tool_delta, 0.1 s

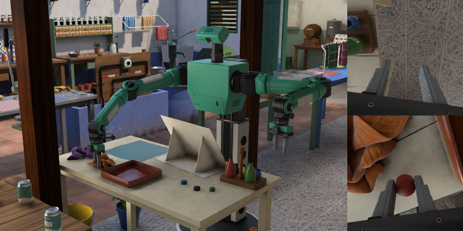R -423 841 2333, 0 100 0, 53 0 -85, 28. L 500 658 2021, 1 100 1, 59 0 -80, 44. Base. Camera 887, 0 24 97, 100 1 0

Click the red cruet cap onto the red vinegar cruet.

R509503457500500500473 L500500500500500500500 B500500500
